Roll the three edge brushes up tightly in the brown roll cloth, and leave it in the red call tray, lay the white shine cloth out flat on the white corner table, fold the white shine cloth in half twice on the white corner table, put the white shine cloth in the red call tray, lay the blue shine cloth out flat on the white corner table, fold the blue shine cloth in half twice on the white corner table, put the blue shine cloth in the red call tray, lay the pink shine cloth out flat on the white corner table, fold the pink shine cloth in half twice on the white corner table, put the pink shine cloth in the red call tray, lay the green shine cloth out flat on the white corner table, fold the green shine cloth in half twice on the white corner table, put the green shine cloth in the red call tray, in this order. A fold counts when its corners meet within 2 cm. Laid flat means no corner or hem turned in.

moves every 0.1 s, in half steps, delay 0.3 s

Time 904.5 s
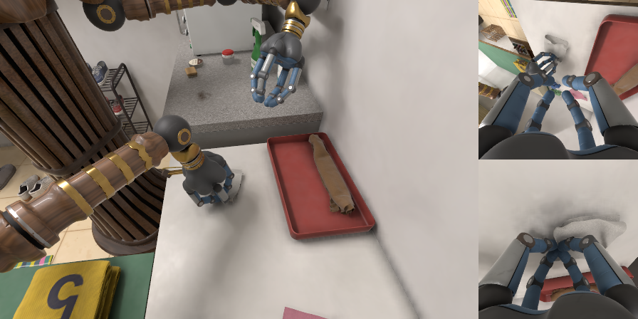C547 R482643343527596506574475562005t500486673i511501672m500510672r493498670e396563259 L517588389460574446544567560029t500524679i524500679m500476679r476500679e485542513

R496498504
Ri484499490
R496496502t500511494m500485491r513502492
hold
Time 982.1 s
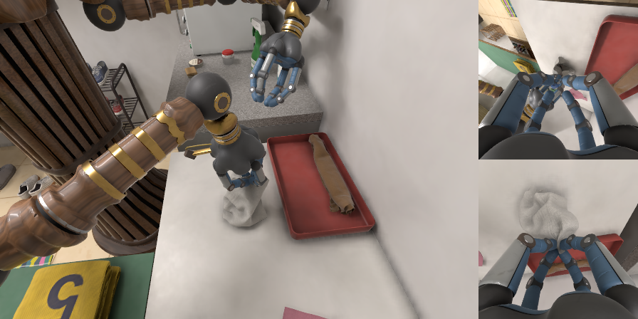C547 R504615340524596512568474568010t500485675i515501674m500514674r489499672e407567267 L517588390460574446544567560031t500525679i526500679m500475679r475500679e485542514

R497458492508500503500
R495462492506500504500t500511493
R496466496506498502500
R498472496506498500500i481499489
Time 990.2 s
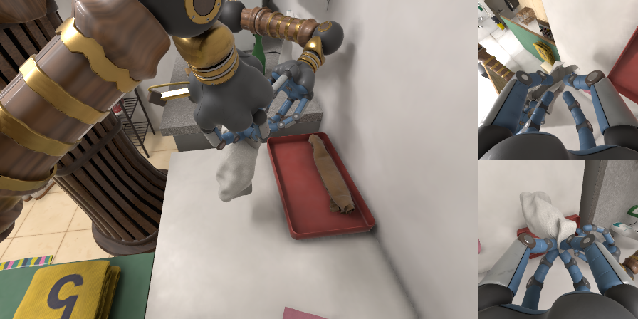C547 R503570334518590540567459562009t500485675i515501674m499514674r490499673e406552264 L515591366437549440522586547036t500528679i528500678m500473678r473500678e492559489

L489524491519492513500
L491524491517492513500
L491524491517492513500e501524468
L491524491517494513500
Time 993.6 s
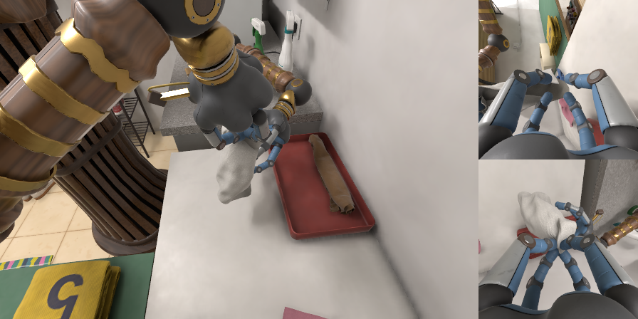C547 R503570334518590540567459562009t500485675i515501674m499514674r490499673e406552264 L499611349439527426458568559042t500531679i531500678m500469678r469500679e483589489

L496498500
hold
hold
hold
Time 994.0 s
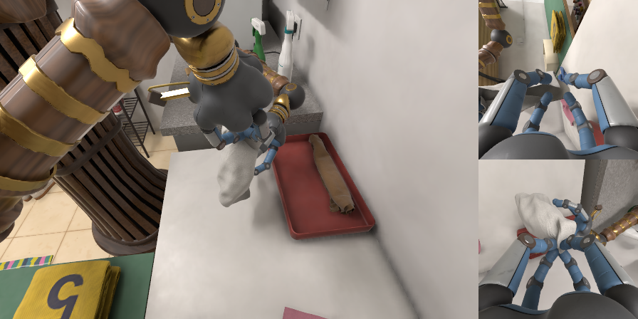C547 R503570334518590540567459562009t500485675i515501674m499514674r490499673e406552264 L498612348441523422453569556042t500531679i531500678m500469678r469500679e482591491

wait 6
L496498498
L492496497
L490494497
L488492497
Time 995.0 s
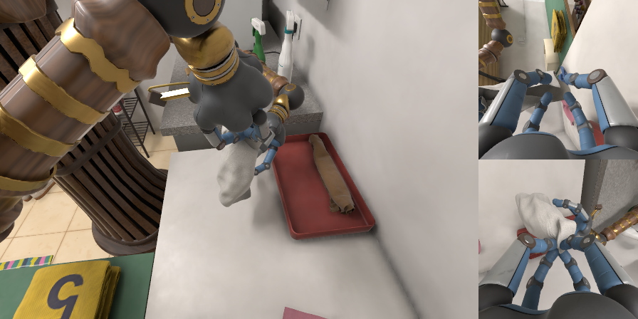C547 R503570334518590540567459562009t500485675i515501674m499514674r490499673e406552264 L498612348441523422453569556042t500531679i531500678m500469678r469500679e482591491

L488492495
L488494495
L490494497
L494496498
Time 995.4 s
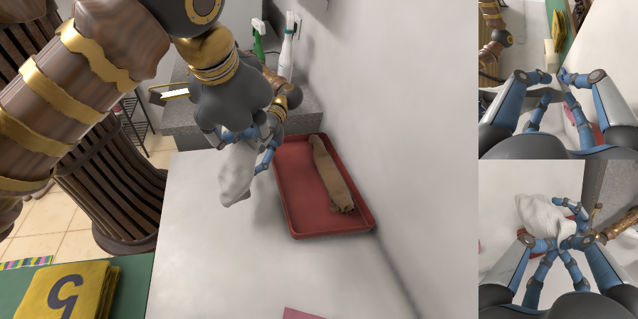C547 R503570334518590540567459562009t500485675i515501674m499514674r490499673e406552264 L495610347441523422453569556042t500531679i531500678m500469678r469500679e482591491

L496496500
Lt500497500i498500500m500502500r503500500
Lt500495500i496500500m500504500r505500500
Lt500495500r505500500
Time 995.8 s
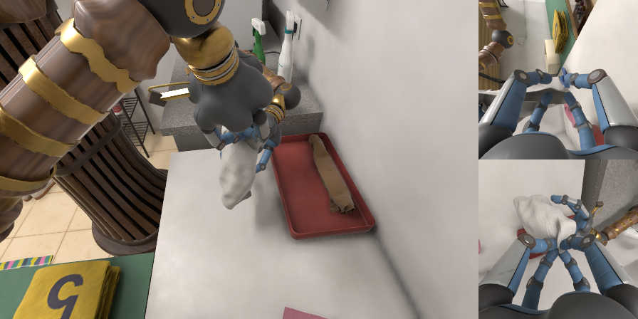C547 R503570334518590540567459562009t500485675i515501674m499514674r490499673e406552264 L494610346441523422453569556042t500531679i531500678m500469678r469500679e482591491

Lt500495500i496500500m500504500r506500500
Lt500495500i496500500m500504500r506500500
Lt500495500i496500500m500504500r506500500
Lt500495500i496500500m500505500r506500499
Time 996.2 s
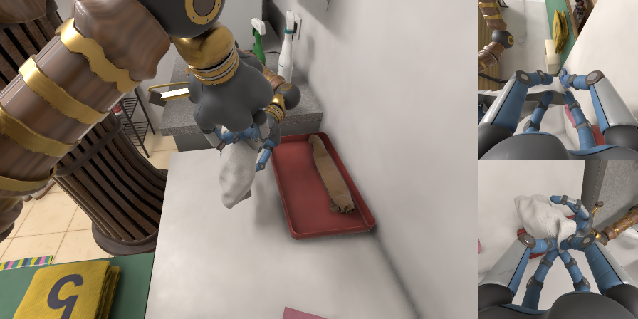C547 R503570334518590540567459562009t500485675i515501674m499514674r490499673e406552264 L494610346441523422453569556034t500526679i527500678m500473679r474500679e482591491

Lt500495500i496500500m500505500r506500499
Lt500495500i496500500m500505500r506500500
Lt500495500i495500500m500505500
Lt500495500i495500500m500505500r505500500
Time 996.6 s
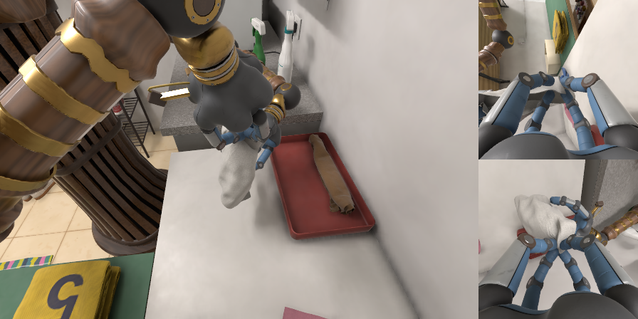C547 R503570334518590540567459562009t500485675i515501674m499514674r490499673e406552264 L494610346441523422453569556023t500520679i523500679m500478679r481500679e482591491

Lt500495500i495500500m500505500r506500500
Lt500494500i495500500m500505500r506500500
Lt500494499i495500500m500506500r507501499
Lt500492499i495500500m500506500r510501500
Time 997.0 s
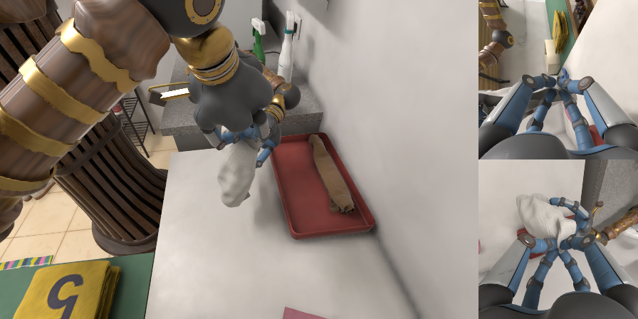C547 R503570334518590540567459562009t500485675i515501674m499514674r490499673e406552264 L494610346441523422453569556011t500514679i518500679m500483679r486499680e482591491

Lt500491498i494500499m500506499r505502497
Lt500497498i493500499m500508500
Li492500498m500510500
Li490499500m500511499
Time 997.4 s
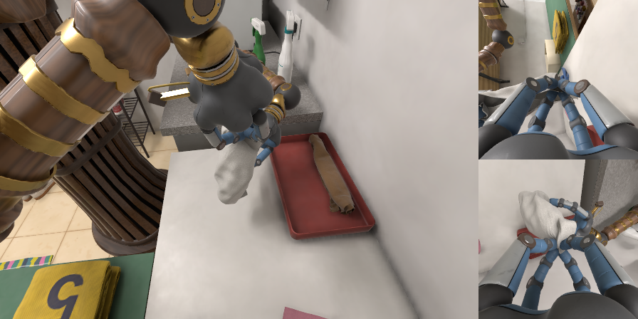C547 R503570334518590540567459562009t500485675i515501674m499514674r490499673e406552264 L494610346441523422453569556004t500511681i514500680m500487681r487498683e482591491

Li489498499
Lt500496498i489498497
Lt500489494i482498488m501521490r517501491
Lt500481489i471498479m501533481r527501483
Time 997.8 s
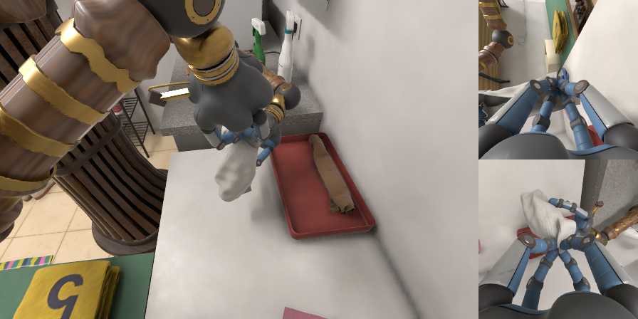C547 R503570334518590540567459562009t500485675i515501674m499514674r490499673e406552264 L494610346441523422453569556003t500511680i512502683m499489684r486499681e482591491

Lt500476484i464498471m501540473r534501476
Lt500477485i464497473
hold
Lm500537475
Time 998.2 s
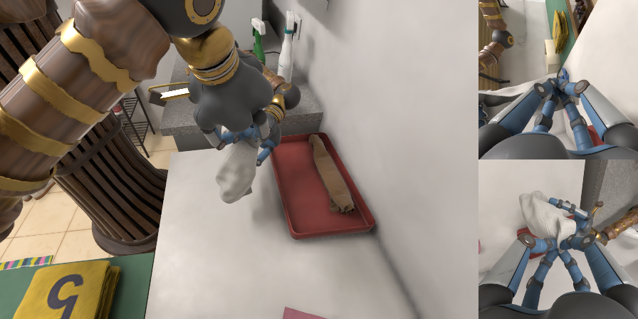C547 R503570334518590540567459562009t500485675i515501674m499514674r490499673e406552264 L494610346441523422453569555000t500510680i512503683m499493682r487499681e482591491

hold
hold
hold
hold
